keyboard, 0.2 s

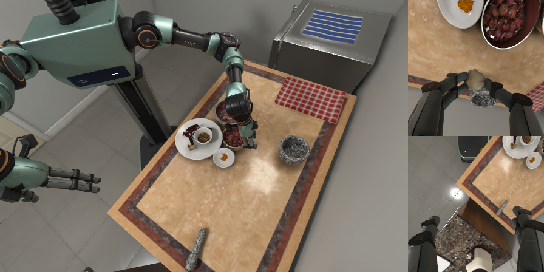R -376 410 115, 0 100 0, 98 0 19, 126, tips 0 -75 146, 12 74 147, -12 74 147. L 128 728 394, 31 95 -8, 26 -1 97, 25, tips 0 21 144, 12 -21 146, -12 -20 146. Camera 891, -10 86 51, 99 11 0

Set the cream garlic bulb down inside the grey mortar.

L> d47 f1 w1 i1 e5 x14
